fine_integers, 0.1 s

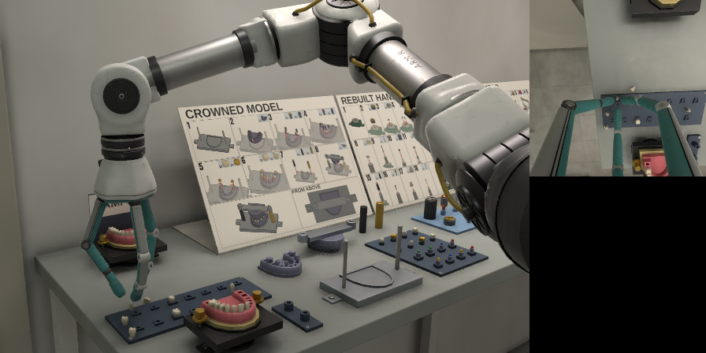R 536 -421 42, 0 0 -100, -100 0 0, 16, tips 0 -15 199, 13 7 200, -13 7 200. Base. Camera 390 366 417, -6 -97 -25, -100 6 1
53576,-42056,4178,22256,-22155,-7,1633,0,-1453,19933,1255,708,19984,-1276,741,19980,0,0,0

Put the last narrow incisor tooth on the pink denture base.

53595,-42052,3040,21779,-22620,-26,1640,0,-1458,19930,1250,698,19989,-1328,750,19953,4,-7,0
